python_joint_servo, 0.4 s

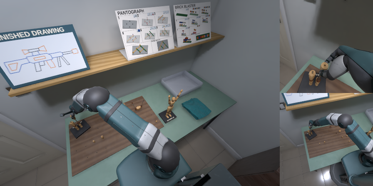R joints -32 56 82 -1 38, 646 409 216, -3 42 -91, 100 5 -1, 11, tips 15 28 124, 15 64 125, 7 44 63. Torso joints 755. Base. Head -28 47. Camera 11 136 947, 61 -32 -73, -46 -89 0
arm.servo_j([-0.564, 0.975, 1.434, -0.022, 0.664])
arm.gripper.move(0.011)
arm.move_thumb(0.015, 0.028, 0.124)
arm.move_index(0.015, 0.064, 0.125)
arm.move_middle(0.007, 0.044, 0.063)
torso.move(0.755)
base.move(0.000, 0.000, 0.000)
head.move(-0.481, 0.818)

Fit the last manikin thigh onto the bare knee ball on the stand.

arm.servo_j([-0.565, 0.987, 1.430, -0.030, 0.665])
arm.gripper.move(0.000)
arm.move_thumb(0.016, 0.038, 0.121)
arm.move_index(0.017, 0.054, 0.122)
arm.move_middle(0.007, 0.045, 0.063)
